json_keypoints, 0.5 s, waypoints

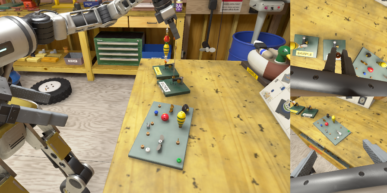R 379 -102 280, 51 64 -58, 84 -52 16, 110. L 488 480 257, 40 18 -90, 41 -91 0, 13. Base. Camera 654 -317 505, -30 77 -56, 94 35 -1
{"right": {"points": [317.9, -178.2, 349.3, 324.2, -67.9, 269.1, 433.3, -135.5, 290.1]}, "left": {"points": [440.1, 458.8, 365.3, 494.8, 464.9, 257.4, 481.2, 495.4, 257.4]}, "base": [0.0, 0.0, 0.000]}

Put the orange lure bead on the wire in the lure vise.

{"right": {"points": [317.7, -178.2, 349.3, 324.0, -68.0, 269.1, 433.1, -135.6, 290.1]}, "left": {"points": [444.6, 460.5, 254.6, 498.6, 469.0, 146.8, 486.9, 495.1, 146.8]}, "base": [-0.1, 0.0, 0.000]}
